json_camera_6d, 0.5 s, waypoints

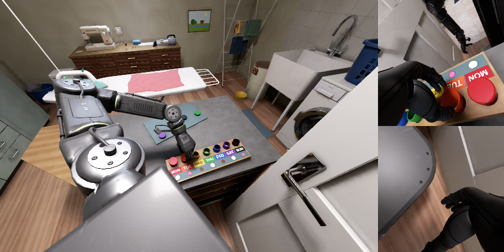R 167 893 542, -31 88 37, 67 -8 74, 81, tips 13 -10 103, 18 89 104, 3 90 105, -11 90 102, -24 88 86. L -19 131 572, 0 69 73, -62 -57 54, 35, tips 12 -16 105, 20 -64 105, 6 -63 105, -8 -33 54, -17 -33 49. Base. Head 48 47. Camera 1362, 0 -68 -73
{"right": {"position": [0.167, 0.893, 0.542], "rotation": [-0.680, -0.474, 0.559, 0.666, -0.081, 0.741], "gripper": 0.081, "thumb": [0.013, -0.010, 0.103], "index": [0.018, 0.089, 0.104], "middle": [0.003, 0.090, 0.105], "ring": [-0.011, 0.090, 0.102], "little": [-0.024, 0.088, 0.086]}, "left": {"position": [-0.019, 0.131, 0.572], "rotation": [-0.782, 0.455, -0.427, -0.624, -0.568, 0.537], "gripper": 0.035, "thumb": [0.012, -0.016, 0.105], "index": [0.020, -0.064, 0.105], "middle": [0.006, -0.063, 0.105], "ring": [-0.008, -0.033, 0.054], "little": [-0.017, -0.033, 0.049]}, "base": [0.000, 0.000, 0.000], "head": [0.840, 0.817]}

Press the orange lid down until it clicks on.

{"right": {"position": [0.167, 0.893, 0.542], "rotation": [-0.680, -0.474, 0.559, 0.666, -0.082, 0.741], "gripper": 0.081, "thumb": [0.013, -0.010, 0.103], "index": [0.018, 0.089, 0.104], "middle": [0.003, 0.090, 0.105], "ring": [-0.011, 0.090, 0.102], "little": [-0.024, 0.088, 0.086]}, "left": {"position": [-0.020, 0.131, 0.571], "rotation": [-0.782, 0.454, -0.427, -0.623, -0.568, 0.538], "gripper": 0.020, "thumb": [0.012, -0.023, 0.105], "index": [0.020, -0.054, 0.105], "middle": [0.006, -0.056, 0.105], "ring": [-0.008, -0.033, 0.055], "little": [-0.017, -0.033, 0.050]}, "base": [0.000, 0.000, 0.000], "head": [0.839, 0.817]}
